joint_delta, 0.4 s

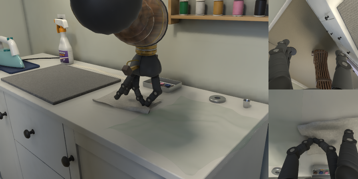R joints 16 28 65 29 -83 -65, 520 -476 19, 3 4 -100, 59 81 4, 0, tips 0 -8 145, 23 90 140, 0 5 147, -23 88 140. L joints 49 0 57 0 -106 90, 698 237 230, 0 0 -100, 0 -100 0, 126, tips 0 76 145, 23 -74 147, 0 -74 147, -23 -74 147. Torso joints 897. Camera -187 -429 314, 94 -2 -34, -3 -100 -4

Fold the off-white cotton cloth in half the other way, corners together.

R500499512487485509500t500493499i500506496m500506498r500505496 L500500501500499499500
